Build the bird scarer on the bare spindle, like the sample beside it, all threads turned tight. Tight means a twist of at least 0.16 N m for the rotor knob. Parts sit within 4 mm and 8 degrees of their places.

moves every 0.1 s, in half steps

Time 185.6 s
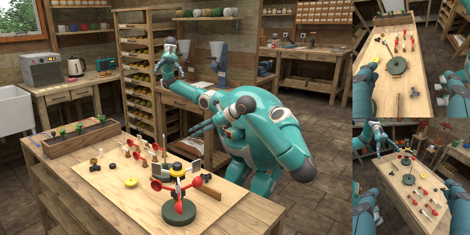C521 R488568592495558419402481492126t500425646i512574647m488574647e485599676 L527608506445562556577511563126t500575645i512426647m488426647e605626449

hold
L511500488
L527500469
L540500451
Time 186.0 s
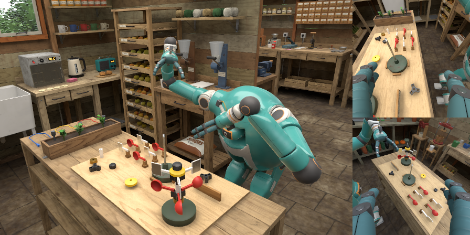C521 R488568592495558419402481492126t500425646i512574647m488574647e485599676 L530608501445562556577511563126t500575645i512426647m488426647e609626449

L550500440
L549500442
L544500448
L529500465
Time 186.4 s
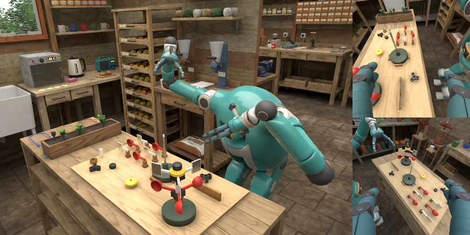C521 R488567592495558419402481492126t500425646i512574647m488574647e485599676 L540608490445562556577511563126t500575645i512426647m488426647e621628449

L513500484
hold
hold
hold
R502496501 L499496502
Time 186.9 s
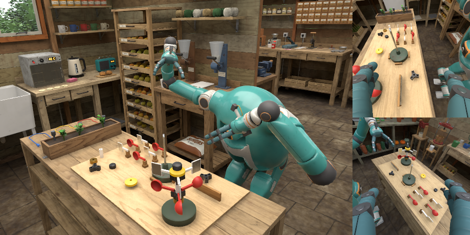C521 R488568592495558419402481492126t500425646i512574647m488574647e485599676 L541608489445562556577511563126t500575645i512426647m488426647e622628449

R502482501e497486496 L499482502e496486503
R504466502499500502500e496472496 L502466501499500502500e497470505
R504454502e499458497 L502452501e499458506
R504446502e504450500 L502446501e496450504
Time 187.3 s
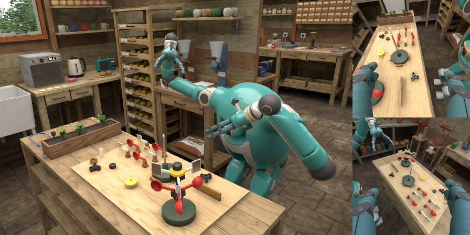C521 R489561593495558418402480492126t500425646i512574647m488574647e485593676 L541601489445562556577512563126t500575645i512426647m488426647e621623450

R504448502499500502500e505450503 L502446501e497452505
R501452503e506454505 L502452501499500502500e501454507
R501454503e508456506 L502454501e504454509
R502460501e509458509 L502460501e506456510
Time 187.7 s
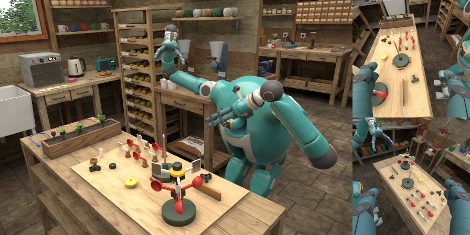C521 R489550593494557418403479492126t500425646i512574647m488574647e486582676 L542590489444561556577513563126t500575645i512426647m488426647e621612451

R502462501e511460510 L502462501e505458512
R502460501e512458511 L500460500e504456513
R502458501499500502500e515456514 L500458500497500501500e508452515
R501460498e519454516 L500462500e511452519
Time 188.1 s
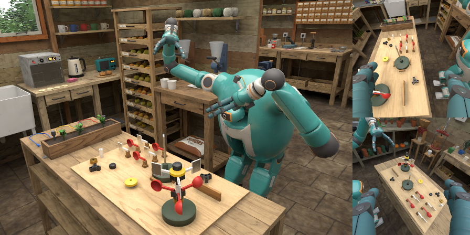C521 R490540594494557418403478492126t500425646i512574647m488574647e489572679 L542581489444562555577514562126t500575645i512426647m488426647e623602454

R497468496501500498500e520456517 L498470499501500498500e512456522
R494478495502500496500e522460518 L496482496e514464525
R488496492502500496500e511480510 L494502495502500496500e512482517
R490508493e500496500 L495510497502500496500
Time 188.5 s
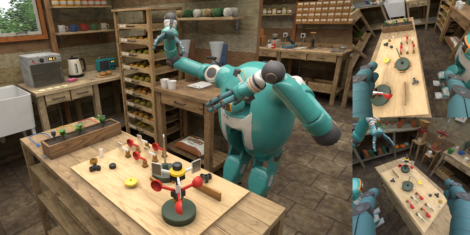C521 R489535593495557418402480492126t500425646i512574647m488574647e493564682 L541576489445562556577513562126t500575645i512426647m488426647e625594458

R492510494501500498500e494504495 L496510498
Re499498497
hold
hold
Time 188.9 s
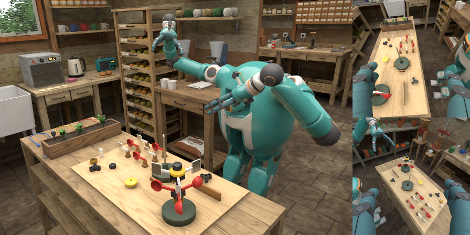C521 R488537592496558419402481491126t500425646i512574647m488574647e492565682 L541578489446562556577511562126t500575645i512426647m488426647e625595458

B505499503
L500498500 B518498512
B533497521
B541496526
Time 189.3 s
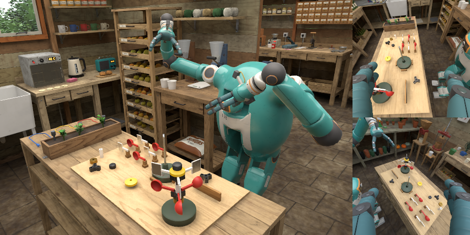C521 R483536586498557418403480489126t500425646i512574647m488574647e483565674 L539577484443562554575512565126t500575645i512426647m488426647e623595455

B538496524
R503496502500500500500 B526497517
hold
hold
